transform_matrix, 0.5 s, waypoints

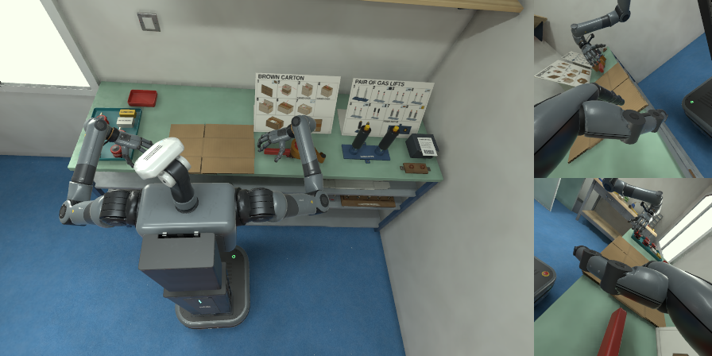R 487 -314 902, 2 17 -98, 2 98 17, 46, tips 110 44 69, 29 106 123, 6 107 125, -18 107 121. L 454 292 899, -1 -17 -98, 4 98 -17, 63, tips 77 -27 108, 29 -106 123, 6 -107 125, -18 -107 121. Base. Camera -324 -156 2044, 49 -10 -86, -6 -100 8
right matrix: -0.999 0.024 0.022 0.487 0.028 0.985 0.172 -0.314 -0.017 0.173 -0.985 0.902; gripper: 0.046; thumb: 0.110 0.044 0.069; index: 0.029 0.106 0.123; middle: 0.006 0.107 0.125; ring: -0.018 0.107 0.121
left matrix: -0.999 0.041 -0.010 0.454 0.042 0.984 -0.173 0.292 0.003 -0.174 -0.985 0.899; gripper: 0.063; thumb: 0.077 -0.027 0.108; index: 0.029 -0.106 0.123; middle: 0.006 -0.107 0.125; ring: -0.018 -0.107 0.121
base: 0.000 0.000 0.000

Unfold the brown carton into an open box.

right matrix: -0.999 0.033 0.018 0.487 0.036 0.983 0.178 -0.316 -0.012 0.179 -0.984 0.846; gripper: 0.040; thumb: 0.113 0.051 0.055; index: 0.029 0.106 0.124
left matrix: -0.999 0.041 -0.010 0.454 0.042 0.984 -0.174 0.290 0.003 -0.174 -0.985 0.843; gripper: 0.057; thumb: 0.096 -0.033 0.092
